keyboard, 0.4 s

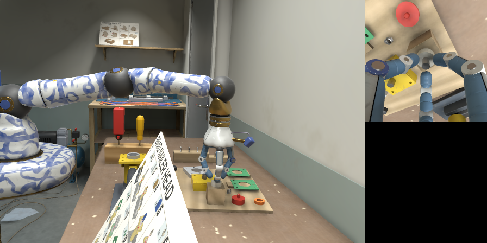R 110 309 829, 0 100 0, -88 0 -48, 24, tips 0 -20 147, 17 10 147, -17 10 147. Base. Camera 400, 1 18 98, 100 -3 0

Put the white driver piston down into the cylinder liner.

> f1 x10 thumb 0 5 0 index -5 -3 0 middle 5 -3 0
